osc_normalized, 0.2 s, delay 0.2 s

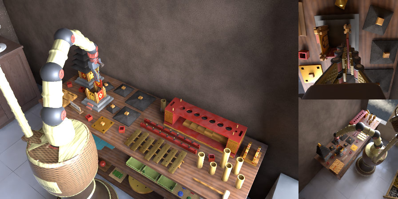R 663 138 208, 0 0 -100, 98 -22 0, 4. Base. Camera -657 -854 1422, 68 29 -67, 37 -93 -2

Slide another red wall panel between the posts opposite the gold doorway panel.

[0.002, 0.002, -0.193, 0.000, 0.000, 0.000, 1.00, 0.000, 0.000, 0.000]
